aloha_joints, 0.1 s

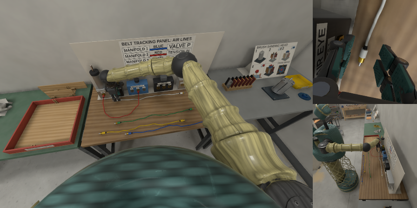R joints 88 -4 70 74 -95 -68 -15, 752 281 60, 15 1 -99, -98 -11 -15, 47. Torso joints 775. Base. Head -3 53. Camera 124 -3 775, 60 -3 -80, -5 -100 0
[1.534, -0.062, 1.216, 1.297, -1.662, -1.181, -0.270, 0.42, 0.775, 0.000, 0.000, 0.000, -0.049, 0.924]

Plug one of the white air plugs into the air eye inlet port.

[1.514, -0.071, 1.218, 1.258, -1.631, -1.184, -0.300, 0.22, 0.775, 0.000, 0.000, 0.000, -0.048, 0.924]
